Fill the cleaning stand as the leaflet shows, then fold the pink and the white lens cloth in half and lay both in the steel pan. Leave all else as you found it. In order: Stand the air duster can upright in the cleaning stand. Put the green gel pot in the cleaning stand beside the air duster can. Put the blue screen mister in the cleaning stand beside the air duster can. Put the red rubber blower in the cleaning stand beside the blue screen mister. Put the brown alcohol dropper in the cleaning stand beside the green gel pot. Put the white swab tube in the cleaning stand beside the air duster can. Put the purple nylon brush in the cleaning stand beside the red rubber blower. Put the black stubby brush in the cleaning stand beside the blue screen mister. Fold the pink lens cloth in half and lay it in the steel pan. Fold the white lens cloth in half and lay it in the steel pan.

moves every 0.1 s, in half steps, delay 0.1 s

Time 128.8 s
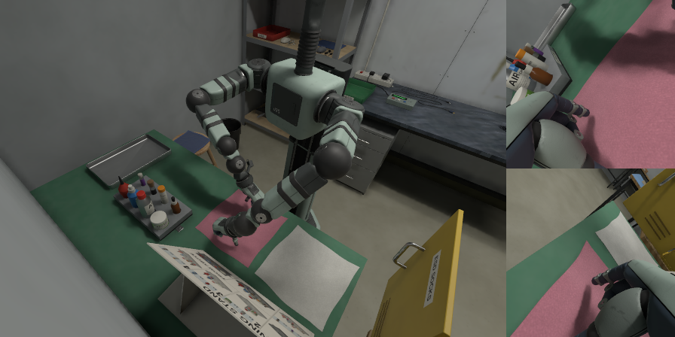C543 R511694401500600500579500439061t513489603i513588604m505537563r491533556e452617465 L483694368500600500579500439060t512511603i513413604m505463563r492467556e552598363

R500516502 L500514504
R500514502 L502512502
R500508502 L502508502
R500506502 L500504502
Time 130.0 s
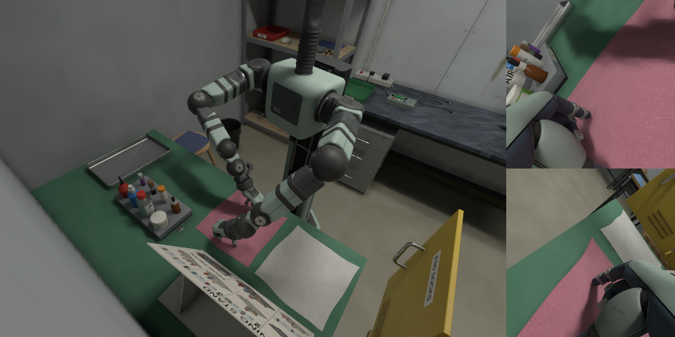C543 R511698401500600499579499439061t512489603i512587604m505537563r491533556e453619464 L482698369499600500579501439054t512506604i513416605m505463563r492467556e551601363

Ri501495501 Lt500494500i500498499
Rt501507501 Lt500494500
Rt501510501 Lt500493501
Ri500497501 Lt500493501
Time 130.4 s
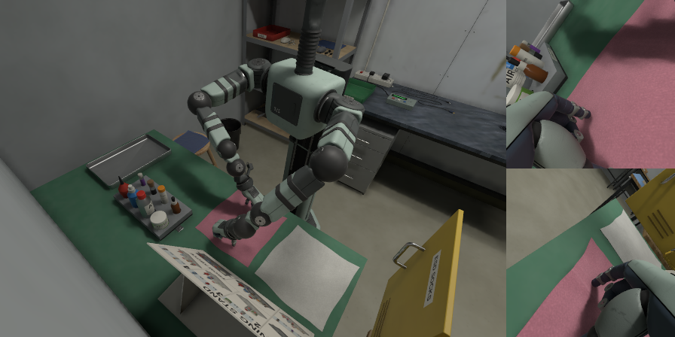C543 R511698401500600499579500439058t512491603i512585604m505537563r491533556e453619464 L482698369499600500579501439049t512500604i513415605m505463563r492467556e551601363

Rt500507502i500491502m500500499
Rt500512502i500484502m500500498r500501498 Lt500494500
Rt500519502i501477502m500500497r500500497 Lt500496500i499503501m500500499
Rt500521501i501477501 L502504502t501489501i500511503m500500498r500499498
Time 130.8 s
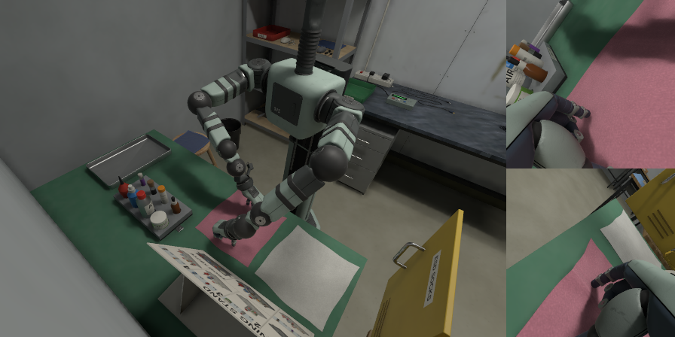C543 R511698401500600499579500439050t513496604i512581605m505537562r491534554e453619464 L482698368500600500579500439048t512499604i513414605m505463563r492467556e551601363

Rm500500497r500500498 Lt501482500i500518503m500500497r500500497
R496508504t501516500i501484499r500500498 L502506500t501482500i500520503
R498508504t501515499i501485498m500500497r500500498 Lt501485499m500500497r500500498
R498506504t502517498i502485498r500500498 Lt501488498i501516499r500500498
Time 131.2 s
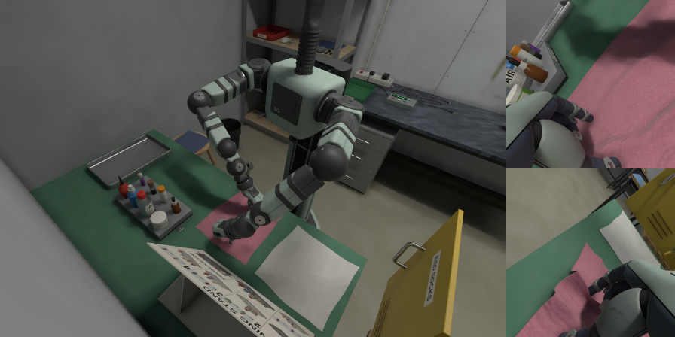C543 R511697401500600499579500439032t512507605i512566606m505537558r491534552e453619464 L482697369499600500579500439030t513486605i513423607m505463560r492466553e550601363

Rt502519497i502487497m500500497r500500498 L506508498t501491498i501516499m500500497r500500498
Rt501520496i501490497r500501498 Lt500493498i501516498r500500498
R506504500t501520496i500490497m500500498r500501498 L510506496t500494498i501516497m500500497r500500498
Rt501517496i500492498m500500498 Lt500494498i501516497r500500498
